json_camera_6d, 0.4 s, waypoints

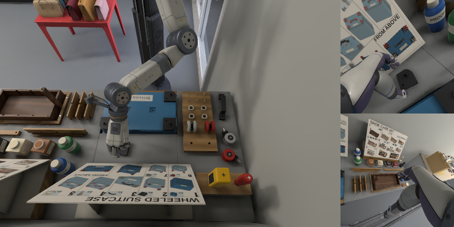R -434 -376 498, -1 49 87, -63 68 -38, 96, tips 15 -12 123, 21 106 124, 4 106 125, -13 107 122, -28 104 102. L -204 121 693, -1 48 88, 12 -87 48, 70, tips 15 -4 125, 23 -89 126, 6 -89 126, -10 -40 66, -21 -39 59. Base. Camera 723, 1 -49 -87
{"right": {"position": [-0.434, -0.376, 0.498], "rotation": [0.777, 0.555, -0.298, -0.630, 0.675, -0.384], "gripper": 0.096, "thumb": [0.015, -0.012, 0.123], "index": [0.021, 0.106, 0.124], "middle": [0.004, 0.106, 0.125], "ring": [-0.013, 0.107, 0.122], "little": [-0.028, 0.104, 0.102]}, "left": {"position": [-0.204, 0.121, 0.693], "rotation": [-0.992, -0.115, 0.050, 0.125, -0.868, 0.480], "gripper": 0.070, "thumb": [0.015, -0.004, 0.125], "index": [0.023, -0.089, 0.126], "middle": [0.006, -0.089, 0.126], "ring": [-0.010, -0.040, 0.066], "little": [-0.021, -0.039, 0.059]}, "base": [0.000, 0.000, 0.000]}

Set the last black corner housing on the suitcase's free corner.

{"right": {"position": [-0.434, -0.376, 0.498], "rotation": [0.777, 0.555, -0.298, -0.630, 0.675, -0.384], "gripper": 0.096, "thumb": [0.015, -0.012, 0.123], "index": [0.021, 0.106, 0.124], "middle": [0.004, 0.106, 0.125], "ring": [-0.013, 0.107, 0.122], "little": [-0.028, 0.104, 0.102]}, "left": {"position": [-0.205, 0.141, 0.726], "rotation": [-0.991, -0.121, 0.059, 0.134, -0.863, 0.486], "gripper": 0.070, "thumb": [0.015, -0.004, 0.125], "index": [0.024, -0.089, 0.126], "middle": [0.006, -0.089, 0.126], "ring": [-0.010, -0.041, 0.065], "little": [-0.022, -0.039, 0.059]}, "base": [0.000, 0.000, 0.000]}
